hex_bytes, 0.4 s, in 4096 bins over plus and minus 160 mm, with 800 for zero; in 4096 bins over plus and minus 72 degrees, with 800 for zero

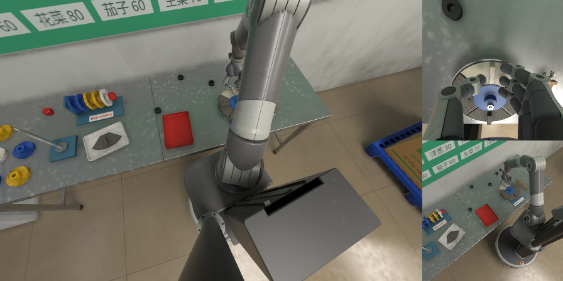R 138 710 664, 3 100 1, 96 -4 28, 28, tips 0 -26 176, 30 24 178, 0 25 178, -30 25 178. Base. Camera 807, 0 92 40, 100 0 0

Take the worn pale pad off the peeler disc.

8047FE8FD8027FC7FFE7F8008557FF8007AB8008007AB8008007B8800800800800
